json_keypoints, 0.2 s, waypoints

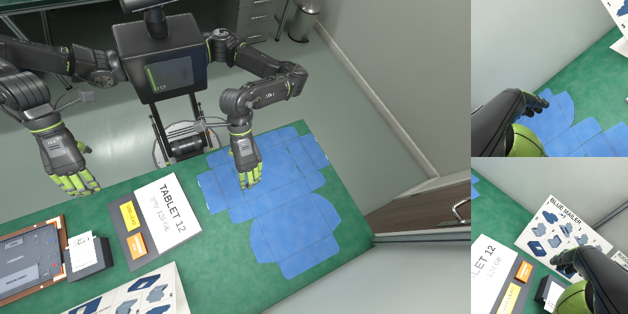R 407 -295 1164, 0 0 -100, 100 0 0, 96, tips 15 -12 123, 21 106 124, 4 106 125, -13 107 122, -28 104 102. L 525 87 1116, 0 0 -100, -100 0 0, 96, tips 15 12 123, 21 -106 124, 4 -106 125, -13 -107 122, -28 -104 102. Base. Camera 704 -64 1740, -32 23 -92, 37 92 10
{"right": {"points": [407.2, -294.8, 1284.3, 348.9, -294.6, 1164.4, 464.9, -294.5, 1164.2], "thumb": [14.9, -12.0, 123.1], "index": [21.1, 105.6, 124.2], "middle": [3.9, 106.3, 125.3], "ring": [-12.6, 106.7, 121.6], "little": [-28.2, 104.3, 102.2]}, "left": {"points": [525.6, 86.2, 1235.6, 467.5, 86.5, 1115.7, 583.5, 86.6, 1115.5], "thumb": [15.1, 12.0, 123.1], "index": [21.1, -105.7, 124.2], "middle": [4.0, -106.2, 125.3], "ring": [-12.5, -106.9, 121.5], "little": [-28.1, -104.4, 102.2]}, "base": [0.0, 0.0, 0.000]}

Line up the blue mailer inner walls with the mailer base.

{"right": {"points": [407.0, -293.0, 1284.9, 348.8, -292.9, 1165.0, 464.8, -292.9, 1164.8]}, "left": {"points": [525.6, 88.1, 1235.6, 467.4, 88.2, 1115.7, 583.4, 88.3, 1115.5]}, "base": [-10.4, 47.6, 0.007]}
